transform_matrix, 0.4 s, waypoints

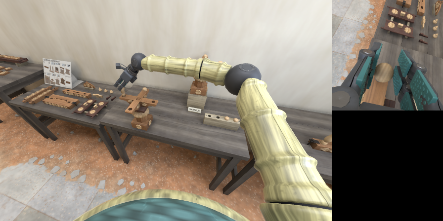R 770 415 320, 8 69 -72, 99 -12 0, 30. Base. Head 9 43. Camera 133 14 736, 73 12 -68, 16 -99 0
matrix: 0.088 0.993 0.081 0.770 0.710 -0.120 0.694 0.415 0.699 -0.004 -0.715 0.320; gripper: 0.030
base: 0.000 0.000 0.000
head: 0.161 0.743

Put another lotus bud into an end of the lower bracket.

matrix: 0.088 0.993 0.081 0.770 0.709 -0.120 0.695 0.415 0.699 -0.004 -0.715 0.280; gripper: 0.021
base: 0.000 0.000 0.001
head: 0.159 0.743
